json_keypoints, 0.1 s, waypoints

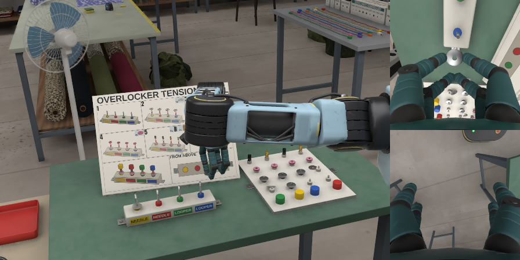R 360 -307 279, 0 0 -100, 0 100 0, 112, tips 19 -66 131, 19 66 131, -19 66 131, -19 -66 131. L 341 503 112, 0 -1 -100, 94 35 0, 21, tips 19 18 131, 19 -20 130, -19 -7 130, -19 6 130. Base. Camera -801 492 770, 90 5 -42, 3 -100 -5
{"right": {"points": [360.7, -307.5, 399.3, 360.4, -373.2, 279.2, 360.5, -241.5, 279.4], "thumb": [18.6, -65.9, 131.2], "index": [18.6, 65.7, 131.2], "middle": [-18.6, 65.7, 131.2], "ring": [-18.6, -65.7, 131.2]}, "left": {"points": [340.6, 503.6, 231.9, 360.3, 509.7, 111.9, 321.6, 495.4, 111.9], "thumb": [18.6, 17.9, 130.8], "index": [18.6, -19.5, 130.4], "middle": [-18.6, -6.9, 130.2], "ring": [-18.6, 5.7, 130.3]}, "base": [0.0, 0.0, 0.000]}

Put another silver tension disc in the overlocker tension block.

{"right": {"points": [360.9, -307.8, 398.9, 360.7, -373.6, 278.9, 360.8, -241.9, 279.0]}, "left": {"points": [324.2, 560.1, 231.3, 337.1, 564.9, 111.3, 312.2, 555.0, 111.2], "thumb": [18.6, 14.4, 129.4], "index": [18.6, -14.4, 128.8], "middle": [-18.6, -2.2, 128.0], "ring": [-18.6, 0.9, 128.0]}, "base": [-0.1, 0.1, 0.000]}
